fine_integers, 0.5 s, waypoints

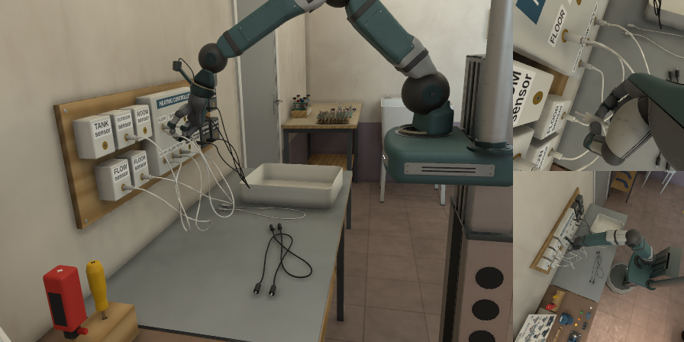R 703 163 352, 52 62 -59, -1 -68 -73, 1, tips 18 34 106, 19 56 108, 7 44 63. Base. Camera 173 1136 566, 28 -92 -28, -96 -28 -5
70332,16312,35229,-22510,2883,-6196,73,1829,3422,10614,1864,5552,10764,666,4438,6334,0,0,0

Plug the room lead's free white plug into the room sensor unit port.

74366,16299,35221,-22483,3169,-6213,51,1810,4055,10271,1965,4898,10425,667,4446,6334,8,0,3
